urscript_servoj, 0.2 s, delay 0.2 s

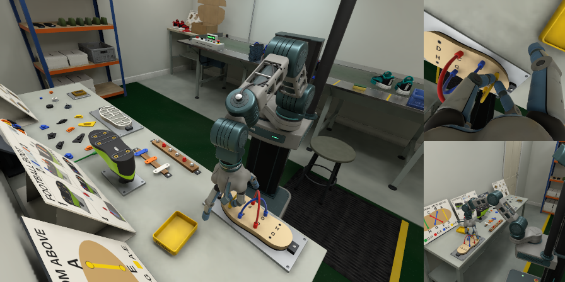R joints -48 53 41 84 -7 64 114, 591 110 73, -17 7 -98, -39 -92 1, 2, tips 0 -10 160, 97 0 156, 0 11 159, -97 0 156. Torso joints 584. Base. Camera 1034 287 609, -70 -43 -57, -56 82 7
servoj([-0.8356, 0.9217, 0.7153, 1.4696, -0.1210, 1.1228, 1.9891])
rq_move(251)
set_thumb([0.000, -0.010, 0.160])
set_index([0.097, 0.000, 0.156])
set_middle([0.000, 0.011, 0.159])
set_ring([-0.097, 0.000, 0.156])
set_torso([0.584])
set_base([0.000, 0.000, 0.0000])

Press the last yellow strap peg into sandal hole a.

servoj([-0.8295, 0.9160, 0.7405, 1.4629, -0.1118, 1.0941, 1.9815])
rq_move(255)
set_thumb([0.000, 0.011, 0.148])
set_middle([0.000, -0.016, 0.142])
set_base([0.000, 0.000, -0.0003])
